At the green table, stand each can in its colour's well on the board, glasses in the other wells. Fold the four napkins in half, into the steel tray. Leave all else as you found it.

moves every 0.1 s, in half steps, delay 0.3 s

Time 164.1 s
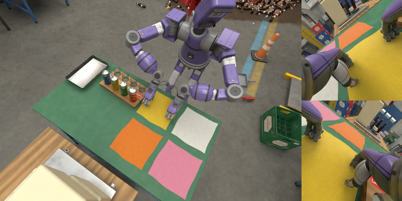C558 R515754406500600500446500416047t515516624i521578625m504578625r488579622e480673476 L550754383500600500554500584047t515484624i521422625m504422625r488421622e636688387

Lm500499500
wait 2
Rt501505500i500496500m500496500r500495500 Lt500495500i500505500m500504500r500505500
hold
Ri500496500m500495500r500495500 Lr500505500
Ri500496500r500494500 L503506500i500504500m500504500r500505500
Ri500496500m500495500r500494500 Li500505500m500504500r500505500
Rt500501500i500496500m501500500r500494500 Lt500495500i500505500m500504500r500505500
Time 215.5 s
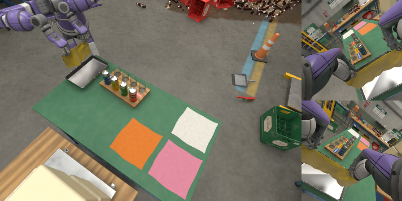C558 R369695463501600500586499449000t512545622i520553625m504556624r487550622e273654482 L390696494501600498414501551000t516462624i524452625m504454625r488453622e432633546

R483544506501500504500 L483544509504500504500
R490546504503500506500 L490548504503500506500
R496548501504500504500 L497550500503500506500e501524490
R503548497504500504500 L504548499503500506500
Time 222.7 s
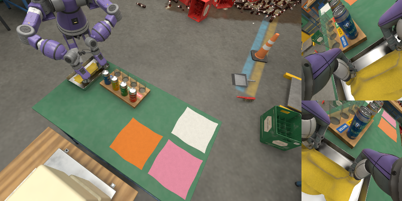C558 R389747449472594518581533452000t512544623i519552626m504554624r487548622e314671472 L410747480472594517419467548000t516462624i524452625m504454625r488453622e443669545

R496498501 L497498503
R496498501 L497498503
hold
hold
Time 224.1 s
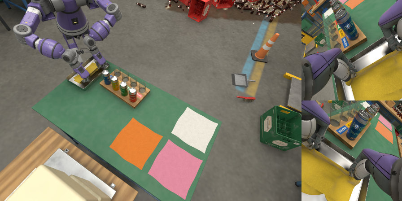C558 R389746449478597514583526451000t512544623i519552626m504555624r487548622e309671471 L410747481478597513417474549000t516462624i524452625m504454625r488453622e442668544

R500504497491500486500 L501504499491500483500
R501504499490500484500 L501502499491500483500
R501504499491500483500t506518492 L501502501491500486500
R501504499493500484500 L503504500491500486500
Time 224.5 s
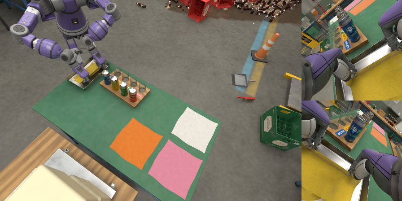C558 R389747449489599507585513449000t512543623i519552626m504555624r487548622e304671472 L411747480488599506414486550000t516462624i524452625m504454625r488453622e441666543

R501504499490500484500 L503504500490500484500
R501506499490500484500 L503506500490500484500e491514494
R501506499490500484500 L501504499491500486500e493522496
R503506497490500484500 L501506499491500486500
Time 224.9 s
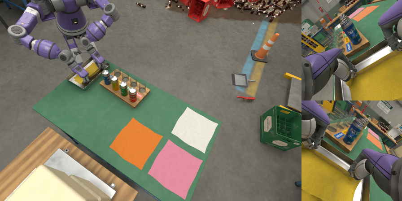C558 R390748448500600501586500449000t511543623i518551626m504554624r487548622e300673472 L412748480499600500414500551000t516462624i524452625m504454625r488453622e438666541

R501508499493500484500 L503506500491500486500e491522494
R501504499493500484500 L500504500491502486500
R499504499493500487500 L500504500493500487500e496522499
R499502499494500492500 L500504500494500492500
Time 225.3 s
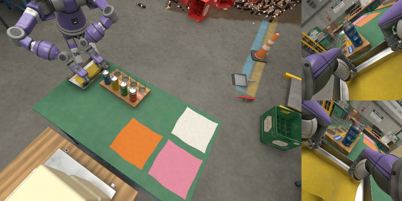C558 R391749448511599493585487450000t511542623i518551626m504554624r487548622e295678473 L413749479511599493414513550000t516462624i524452625m504455625r488453622e436670539

R501504499496500493500 L503502500497500494500
L501502501499500496500
hold
hold
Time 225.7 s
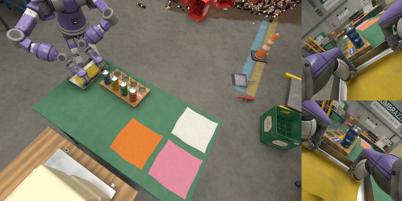C558 R392749447520597488584477450000t511542623i518551626m504554624r487548622e292682475 L413749479519597487416523549000t516462624i524452625m504455625r488453622e435674539

hold
Rt506516493i501488495m500497499r500501500 Lt501483493i496510495m501503498r500499500
Rt505505497i502498498m500502500r500508501 Lt500493497i497501499m500494500r499492501
Rt504492500i502512501m500508501r500514501 Lt499504500i498490500m500484501r499483502
Rt503488501i502514500m500510501r500511500 Lt499509501i499484501m500487500r500487500
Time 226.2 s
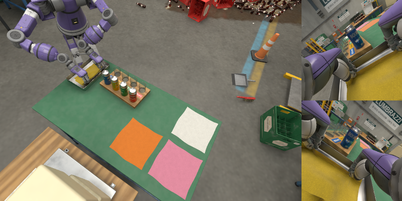C558 R392750447522597487583475451000t511542623i518551626m504554624r487548622e291683475 L413749479521597486416525549000t516462624i524452625m504455625r488453622e435674539

Rt503486502i501512499r500508499 Lt500511501i499484500m500486500r501492499
Rt501492502i500505500r500505499 Lt500507501i499491500m500489501r501496499
Ri500501500 Lt500502501i499498500m500489502
Lm500491502
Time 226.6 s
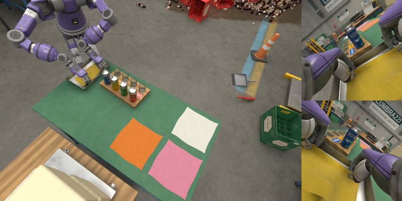C558 R392750447522597487583475451013t515534623i521562626m504562625r487560622e291683475 L413750479521597487416525549010t515467624i522440626m504444624r487439622e435674539

Rt500501500 Lt500499500i500501500
hold
R500498500 L501498499
R500492500501500501500 L501492499501500501500m500498501
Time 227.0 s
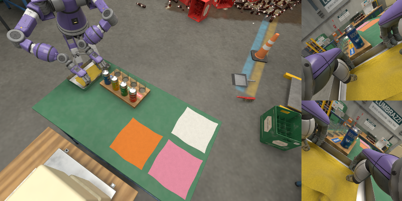C558 R392750447522597487583475451021t516529625i521565625m504564625r487564621e291683475 L413750479521597487416525549021t515471625i521435626m504435625r488436622e435674539

R501486499501500504500 L501486499501500504500m500499501
R503482500503500506500 L500482500501500504500m500503500
R501478501503500506500 L500478500503500506500m500504499
R499474501504500507500 L499474501504500507500m500504499
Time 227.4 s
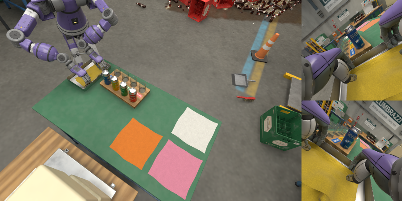C558 R392749447521597488583476451020t515530625i521564625m504565625r487564621e291683475 L413748479520597487416524549022t515470624i521436625m504431626r488436622e435674539

R494470503506500508500 L494472503506500508500
R492472506507500510500 L492474506509500511500
R489474506507500513500 L489476506507500513500
R487476507509500514500e507462496 L487476507507500513500
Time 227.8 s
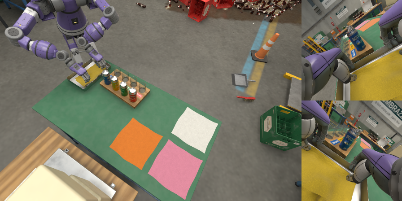C558 R392743447516598490585481450020t515530625i521564625m504565625r487564621e292678474 L413743479516598489415519550020t515470624i521436625m504435625r488436622e437671540

R489480509509500514500 L487480507507502513500
R490482507506500511500 L489482506507500513500
R492486506506500508500 L492486506506500508500
R493490504504500507500 L494490503504500504500
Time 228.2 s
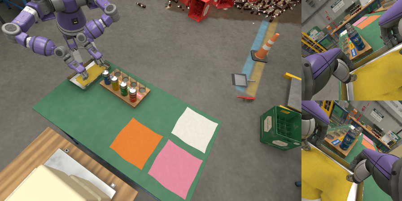C558 R389738449507600496586492449020t515530625i521564625m504565625r487564621e293671473 L410738481507600495414508550020t515470624i521436625m504435625r488436622e439668542

R496494501 L497494503503500503500
hold
R500498500 L500500500
hold
